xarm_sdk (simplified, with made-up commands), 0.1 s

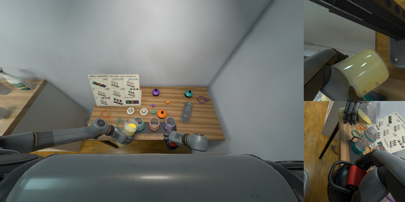R 250 -135 927, 0 0 -100, 49 87 0, 92, tips 17 -13 121, 28 95 124, 6 95 125, -16 86 122. L 289 176 921, 38 -30 -87, 68 73 4, 65, tips 17 -3 125, 28 -94 126, 6 -76 126, -16 -83 121. Base. Head 0 58. Camera 120 0 1656, 53 0 -85, 0 -100 0
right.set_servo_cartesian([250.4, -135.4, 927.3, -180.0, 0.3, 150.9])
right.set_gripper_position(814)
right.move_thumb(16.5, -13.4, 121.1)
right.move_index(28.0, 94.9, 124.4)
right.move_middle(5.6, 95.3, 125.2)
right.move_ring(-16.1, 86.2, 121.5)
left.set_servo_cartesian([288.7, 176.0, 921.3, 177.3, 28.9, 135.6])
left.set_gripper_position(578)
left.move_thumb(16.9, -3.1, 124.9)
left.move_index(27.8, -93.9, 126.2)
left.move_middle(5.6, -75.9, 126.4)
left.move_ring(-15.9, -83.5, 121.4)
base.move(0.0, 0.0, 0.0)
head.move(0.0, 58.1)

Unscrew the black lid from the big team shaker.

right.set_servo_cartesian([250.2, -154.1, 913.4, -179.8, 0.4, 146.0])
right.set_gripper_position(683)
right.move_thumb(16.4, 18.5, 124.1)
right.move_index(25.0, 59.4, 121.4)
right.move_middle(5.6, 75.2, 123.8)
right.move_ring(-16.1, 81.3, 121.3)
left.set_servo_cartesian([287.7, 176.7, 923.3, 177.6, 27.9, 135.7])
left.set_gripper_position(387)
left.move_thumb(18.9, -43.8, 119.9)
left.move_index(25.9, -72.1, 126.1)
left.move_middle(5.6, -57.9, 120.4)
left.move_ring(-15.9, -77.9, 120.5)
base.move(0.1, 0.0, 0.0)
